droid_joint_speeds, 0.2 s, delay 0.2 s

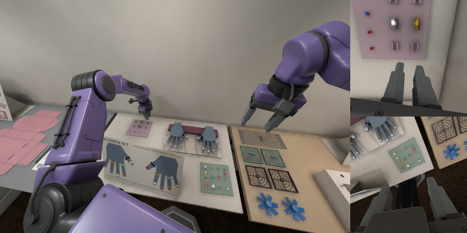R joints 141 32 65 97 96 112 -160, 446 -110 420, 0 0 -100, 0 -100 0, 60. L joints 120 26 0 70 -2 -57 -81, 571 438 99, 0 0 -100, 100 9 0, 18. Torso joints 809. Base. Camera 124 32 705, 63 27 -73, 40 -92 0

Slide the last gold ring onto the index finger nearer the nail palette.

[0.00, 0.02, 0.00, 0.02, 0.00, 0.00, 0.00, 0.36, -0.25, 0.07, 0.04, -0.20, 0.05, 0.10, 0.00, 0.80, 0.001, 0.000, 0.000, 0.00]
